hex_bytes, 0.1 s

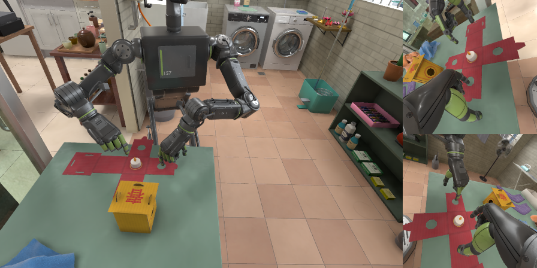R -267 531 549, 10 99 14, 82 0 -58, 52, tips 15 1 124, 15 92 125, 6 43 74, -10 40 67, -22 39 60. L -74 594 562, 9 99 6, 86 -11 51, 52, tips 15 -1 124, 15 -92 126, 6 -44 74, -10 -40 66, -22 -39 59. Base. Camera 619, 4 64 77, 100 -6 0

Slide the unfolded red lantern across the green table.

8008008008008008007758008008008008008008008008008008008008008008007FD802820800800800749800800800800800800800800800800800800800800800800800800
